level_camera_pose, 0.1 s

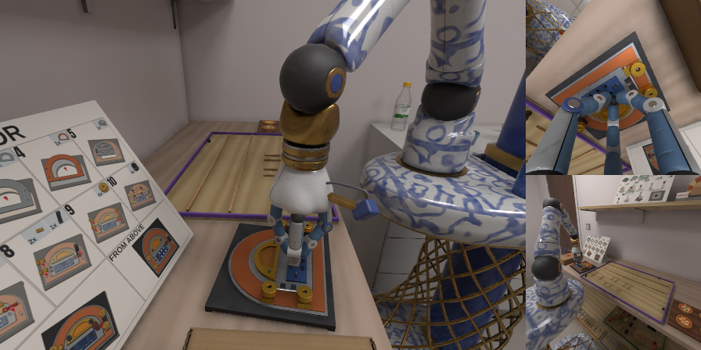R 53 283 330, -1 100 1, -95 -1 -31, 9, tips 0 -12 146, 11 7 146, -11 6 146. Base. Camera 348, 0 42 91, 100 -1 0
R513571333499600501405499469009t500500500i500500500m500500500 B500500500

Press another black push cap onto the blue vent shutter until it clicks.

R513574331499600501404499471000t500505497i494496497m506497496
